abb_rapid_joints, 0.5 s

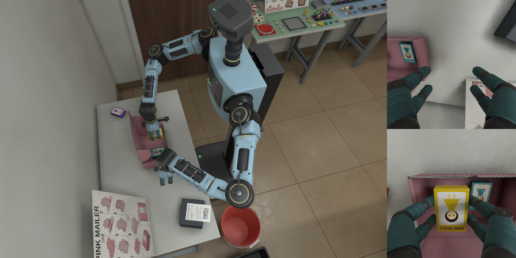R joints 69 21 -95 92 70 -78 -17, 430 -31 900, 0 0 -100, -1 100 0, 46, tips 19 -31 131, 19 32 131, -19 31 131, -19 -31 131. L joints 54 70 -70 121 72 -72 -40, 422 243 970, 15 -15 -98, 0 99 -15, 69, tips 19 43 131, 19 -43 131, -19 -43 131, -19 42 131. Torso joints 801. Base. Camera 375 667 2016, -12 -51 -85, -97 25 -1
T_ROB_R: MoveAbsJ [69.4,20.9,-95.5,91.5,69.8,-78.0,-16.7], vmax, fine, tool0;
T_ROB_R: g_MoveTo 46.5;
T_ROB_R: Set_thumb [18.6,-31.0,130.7];
T_ROB_R: Set_index [18.6,31.7,131.0];
T_ROB_R: Set_middle [-18.6,31.4,130.8];
T_ROB_R: Set_ring [-18.6,-31.4,130.8];
T_ROB_L: MoveAbsJ [54.1,70.4,-70.2,121.0,71.5,-71.8,-39.6], vmax, fine, tool0;
T_ROB_L: g_MoveTo 69.1;
T_ROB_L: Set_thumb [18.8,42.6,130.8];
T_ROB_L: Set_index [18.6,-42.7,130.9];
T_ROB_L: Set_middle [-18.6,-42.7,131.2];
T_ROB_L: Set_ring [-18.6,42.4,130.9];
Set_torso [801.3];
Set_base [0.0,0.0,0.0];

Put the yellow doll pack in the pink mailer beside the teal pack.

T_ROB_R: MoveAbsJ [65.6,18.5,-97.1,84.4,67.3,-73.6,-19.7], vmax, fine, tool0;
T_ROB_R: g_MoveTo 31.6;
T_ROB_R: Set_thumb [18.7,-23.5,129.7];
T_ROB_R: Set_index [18.6,19.2,128.6];
T_ROB_R: Set_middle [-18.6,19.3,128.9];
T_ROB_R: Set_ring [-18.6,-20.3,128.5];
T_ROB_L: g_MoveTo 69.2;
T_ROB_L: Set_thumb [18.8,42.4,130.7];
T_ROB_L: Set_index [18.6,-43.0,130.9];
T_ROB_L: Set_middle [-18.6,-43.0,131.2];
T_ROB_L: Set_ring [-18.6,42.7,130.9];
Set_base [0.2,0.0,0.0];
